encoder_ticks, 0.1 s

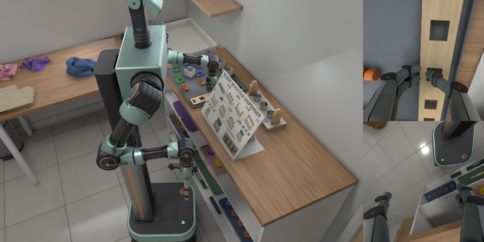R joints -40 8 135 0 -95 -80, 206 -279 91, 0 -11 -99, 9 99 -11, 126, tips 0 -75 146, 12 74 147, -12 74 147. L joints -10 38 90 37 -81 115, 359 462 25, -1 3 -100, 42 -91 -3, 8, tips 0 13 145, 12 -13 146, -12 -13 146. Torso joints 881. Base. Camera 250 -1081 1315, -5 71 -71, 100 1 -6
1591,2139,3585,2044,968,1139,126,0,-75,146,12,74,147,-12,74,147,1930,2485,3076,2465,1130,3358,8,0,13,145,12,-13,146,-12,-13,146,881,0,0,2048

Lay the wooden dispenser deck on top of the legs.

1590,2139,3585,2045,968,1139,126,0,-75,146,12,74,147,-12,74,147,1920,2532,3130,2503,1108,3383,0,0,-9,133,12,3,139,-12,4,139,881,0,0,2048
